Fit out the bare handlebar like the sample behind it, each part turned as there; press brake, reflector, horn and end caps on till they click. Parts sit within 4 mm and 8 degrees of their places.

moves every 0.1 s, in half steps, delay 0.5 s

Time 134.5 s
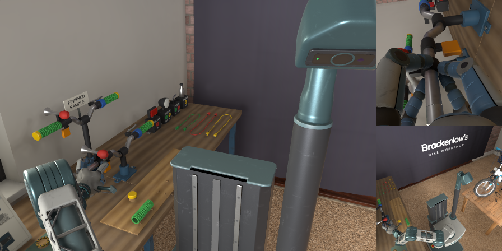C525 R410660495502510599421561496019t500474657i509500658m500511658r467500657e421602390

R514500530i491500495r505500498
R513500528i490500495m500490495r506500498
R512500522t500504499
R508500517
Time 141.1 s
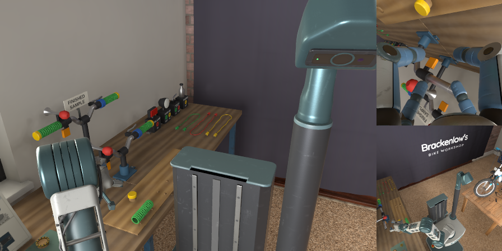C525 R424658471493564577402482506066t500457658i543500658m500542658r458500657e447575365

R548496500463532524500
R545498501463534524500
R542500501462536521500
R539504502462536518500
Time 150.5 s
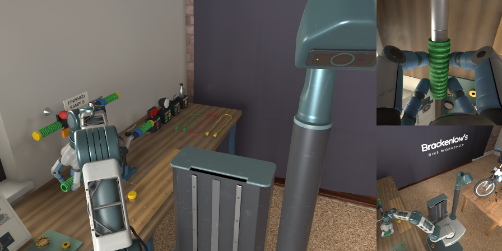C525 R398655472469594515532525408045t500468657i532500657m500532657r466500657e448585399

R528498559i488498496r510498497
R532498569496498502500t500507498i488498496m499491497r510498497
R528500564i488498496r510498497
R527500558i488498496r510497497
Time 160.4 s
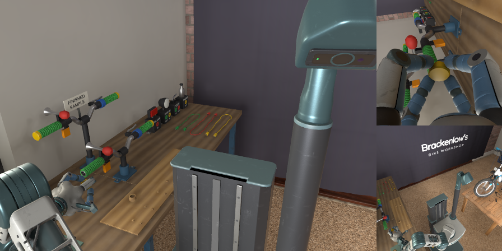C525 R405656466517517597423564502030t500475657i525500657m500524657r475500657e410599368

hold
hold
hold
hold
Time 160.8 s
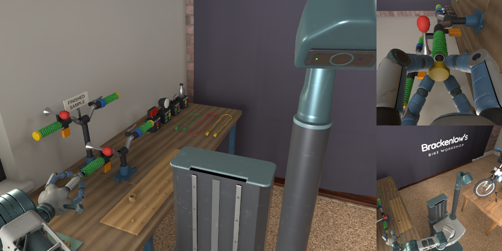C525 R397656471521500598431571515030t500475657i525500657m500524657r475500657e403612373

R502500501
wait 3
R503500509501502498500
R507500519
R508500520500502500500
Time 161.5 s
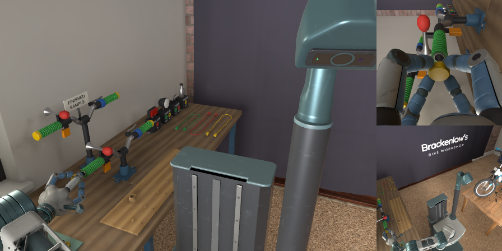C525 R398657472520499598431571515030t500475657i525500657m500524657r475500657e403612373

R508500517
R506500516
R506500516
R506500513
R505500510t500507497i489499495m500490496r511499495
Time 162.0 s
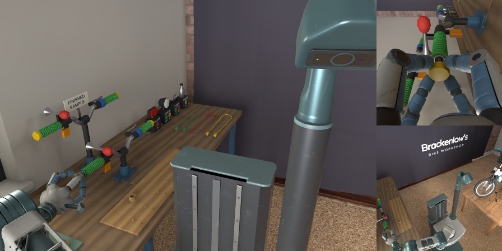C525 R399657474522499598431571516030t500475657i525500657m500524657r475500657e404613375

Ri489499495r511499495
Ri489499495r511499495
R502498501i489499495r511499495
Ri489499495r511499496
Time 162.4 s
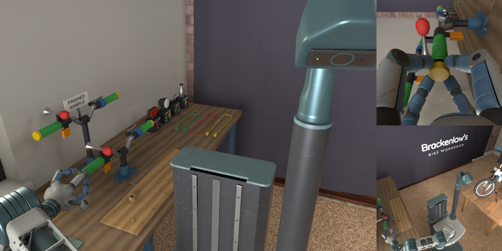C525 R400657478522499598431571516030t500475657i525500657m500524657r475500657e405613378

Rt500509496i485499493m500486494r514499494
R503500507t500517491i473499485m500474486r526499486
R505500510t500525486i463499476m500463477r537499476
R510500518i463499475m500463476r537499475
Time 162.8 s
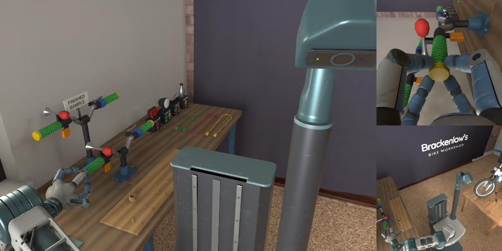C525 R401657479522499598431571516030t500475657i525500657m500524657r476500657e405613378

R512500525t500524486i463499475r537499476
R515500531i463499475r536499476
R518500538t500523487i463500476m500463475
R520500539
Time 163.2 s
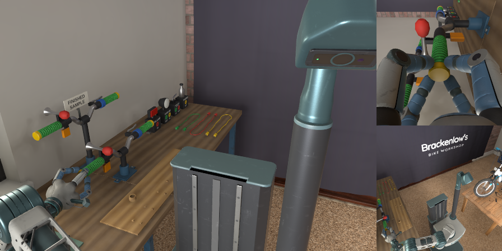C525 R401656479521499598431571516028t500476656i524500656m500523657r477500656e405613379

R518500538500502500500
hold
hold
R512500525
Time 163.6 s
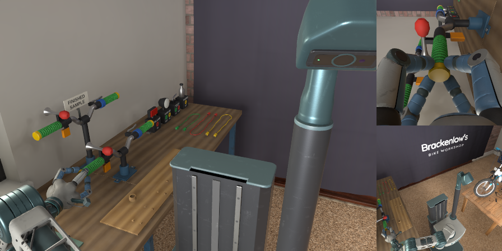C525 R401656480521499598431571515027t500476655i524500656m500523656r477500656e406613379

R507500514
R506500506
R502500501
R501500496
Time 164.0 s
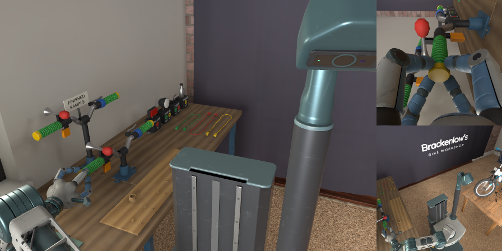C525 R401656480521499598432571515027t500476655i524500656m500523656r477500656e406613380

R500500493
R498500492
R498500492
R498500492500498500500
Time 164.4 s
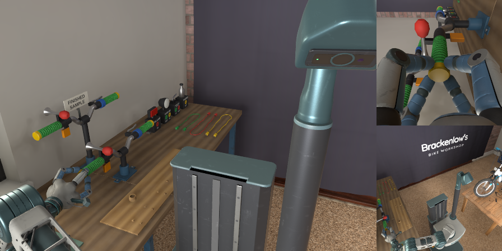C525 R401656479522499597431571516028t500476655i524500656m500523656r477500656e405613379

R497500491
R497500491
Rt500518491i471500483m500471483r529500483
Rt500506498i490500496m500490496r510500496
R497500491t500499500i501500500m500501500r499500500
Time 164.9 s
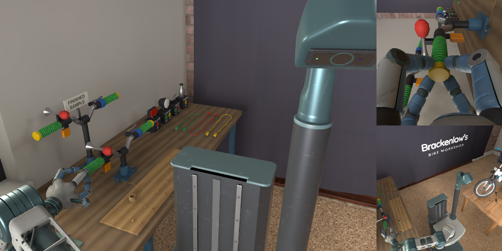C525 R401656479522499598431571516028t500476655i524500656m500523656r477500656e405612379

Rt500497500i503500500m500503500r497500500
R497500493t500496499i504500499m500504499r496500499
hold
R500500500500502500500t500499500
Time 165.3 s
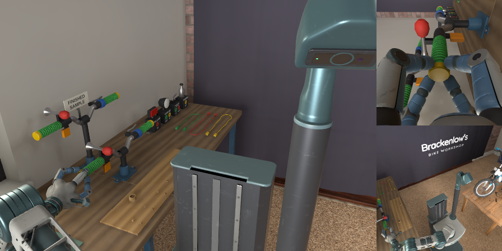C525 R401656479522499598431571516030t500475656i525500657m500524657r476500657e405612378

R502500501t500498501i503500501m500503501r497500501
Rt500498502i503500501m500503501r497500501
Rt500497501i503500501m500503501r497500501
Rt500498501i502500501
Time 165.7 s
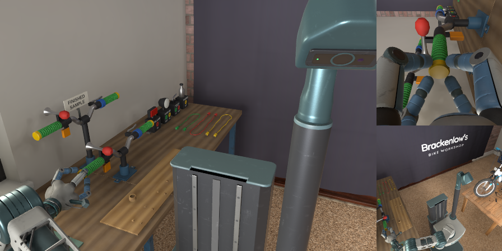C525 R400656478521499598431571515037t500472655i528500656m500528656r472500656e405612378

hold
R498500499m500501500
R499500494t500494500i506500500m500506500r494500500
R494498477i505500500
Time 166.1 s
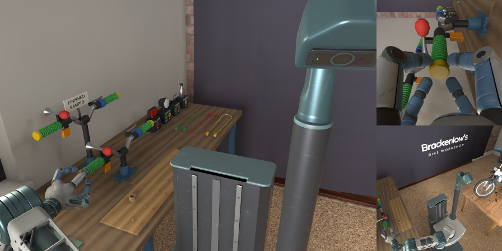C525 R401656478522499598431571516043t500469657i531500657m500531657r469500657e405613378

R491494458t500495500i505500500m500506500r494500500
R502484446486500503500t500487500i514500500m500514500r486500500
R522472445472500506500
R546462451464500508500
R560458460458502509500r496500500
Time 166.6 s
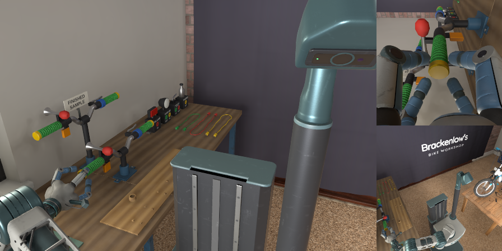C525 R400656476522499597431571516052t500464657i536500657m500535657r465500657e404612377

R566456464456502509500
R565454466457500510500
R555462471463500509500
R541470477470500506500
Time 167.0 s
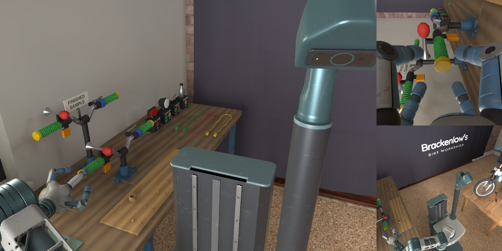C525 R404652465521516596429570504077t500452657i548500658m500548657r452500657e412595366

R522482488
R507494497494500501500
R502500501
hold
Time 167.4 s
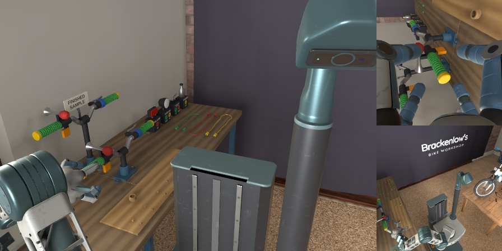C525 R417643457519545587424563484079t500451657i550500658m500549657r451500657e435576355

hold
hold
hold
hold
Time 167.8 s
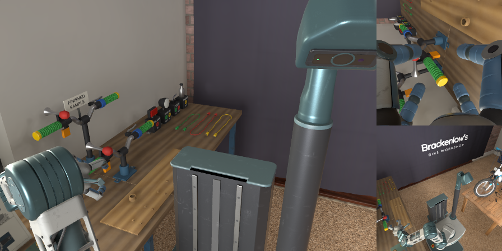C525 R420642456518552584424561479079t500451657i550500658m500549657r451500657e440574352

hold
hold
hold
hold
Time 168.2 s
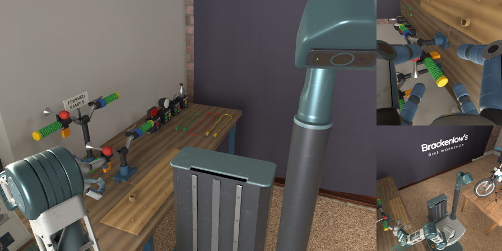C525 R420641456519552584423561479079t500451657i550500658m500549657r451500657e440574352

hold
hold
hold
hold
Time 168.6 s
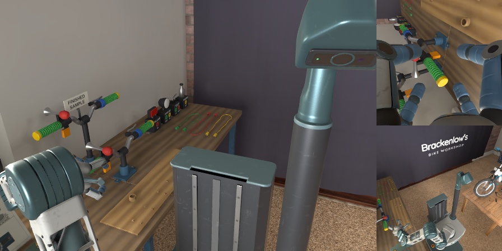C525 R420641456519552584423561479079t500451657i550500658m500549657r451500657e440574352

done
